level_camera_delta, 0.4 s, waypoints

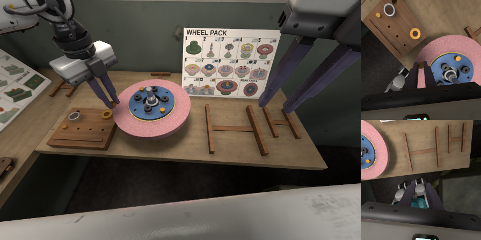R 188 182 176, 0 100 0, 94 0 -33, 35. L -228 314 301, -1 100 1, 55 0 83, 16. Base. Head -5 54. Camera 485, 0 81 59, 100 0 0

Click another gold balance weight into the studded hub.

R500500500500500500500 L562508505500500499484 B500500500 E500500
